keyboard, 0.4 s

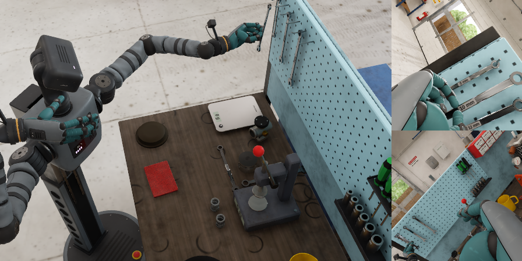R -321 845 766, 55 18 82, 83 4 -56, 96, tips 15 -12 123, 21 106 124, 4 106 125, -13 107 122, -28 104 102. L 231 1012 1276, 97 -11 -23, -24 -6 -97, 0, tips 18 -35 107, 19 -56 108, 7 -44 65, -10 -42 58, -21 -41 52. Camera 1481, -1 77 63, 100 2 0

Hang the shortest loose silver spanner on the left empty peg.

L> d16 f1 w5
